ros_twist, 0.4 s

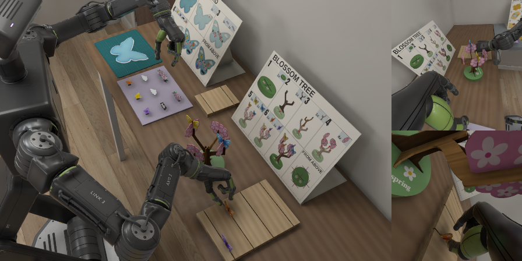R 503 -324 57, 14 -61 -78, 99 12 9, 10, tips 15 30 125, 15 65 125, 6 44 74, -10 40 66, -21 39 59. L 463 135 254, -37 -29 -88, -65 76 3, 29, tips 15 -17 124, 15 -77 126, 6 -43 74, -10 -40 66, -21 -39 59. Base. Camera 207 -916 1144, 21 62 -76, 94 -33 0

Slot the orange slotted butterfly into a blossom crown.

right_twist: {linear: {x: 0.001, y: -0.006, z: -0.019}, angular: {x: 0.00, y: 0.00, z: 0.00}}
right_gripper: {position: 0.000}
right_thumb: {thumb_x: 0.000, thumb_y: 0.014, thumb_z: 0.000}
right_index: {index_x: 0.002, index_y: -0.015, index_z: 0.000}
right_middle: {middle_x: 0.000, middle_y: 0.000, middle_z: 0.000}
right_ring: {ring_x: 0.000, ring_y: 0.000, ring_z: 0.000}
right_little: {little_x: 0.000, little_y: 0.000, little_z: 0.000}
left_twist: {linear: {x: 0.000, y: 0.000, z: 0.000}, angular: {x: 0.00, y: 0.00, z: 0.00}}
left_gripper: {position: 0.029}
left_thumb: {thumb_x: 0.000, thumb_y: 0.000, thumb_z: 0.000}
left_index: {index_x: 0.000, index_y: 0.000, index_z: 0.000}
left_middle: {middle_x: 0.000, middle_y: 0.000, middle_z: 0.000}
left_ring: {ring_x: 0.000, ring_y: 0.000, ring_z: 0.000}
left_little: {little_x: 0.000, little_y: 0.000, little_z: 0.000}
cmd_vel: {linear: {x: 0.000, y: 0.000}, angular: {z: 0.000}}
